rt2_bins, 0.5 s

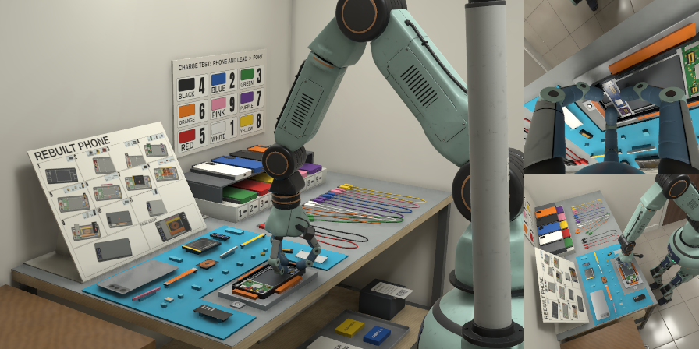R 404 -37 16, -3 -9 -100, 86 51 -7, 27, tips 0 -21 132, 19 11 133, -19 10 132. Base. Camera -320 1192 614, 53 -81 -26, -84 -55 1

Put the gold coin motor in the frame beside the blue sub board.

0 136 123 145 131 127 127 223 128 132 128 125 126 128 131 126 128 128 128 128
